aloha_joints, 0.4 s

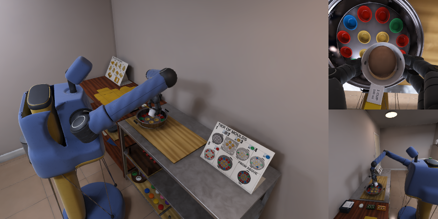R joints 117 5 -111 101 -68 27 -98, 665 144 140, -7 -2 -100, 23 -97 0, 71, tips 0 -49 177, 15 45 178, -15 43 178. Torso joints 584. Base. Camera 61 -1252 1093, 39 76 -52, 90 -44 2
[2.037, 0.095, -1.933, 1.762, -1.187, 0.463, -1.716, 0.46, 0.000, -0.049, 0.177, 0.015, 0.045, 0.178, -0.015, 0.043, 0.178, 0.584, 0.000, 0.000, 0.000]

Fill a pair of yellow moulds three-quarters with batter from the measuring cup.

[1.986, 0.079, -1.955, 1.733, -1.176, 0.461, -1.732, 0.37, 0.000, -0.039, 0.176, 0.015, 0.037, 0.177, -0.015, 0.036, 0.177, 0.584, 0.000, 0.000, 0.000]
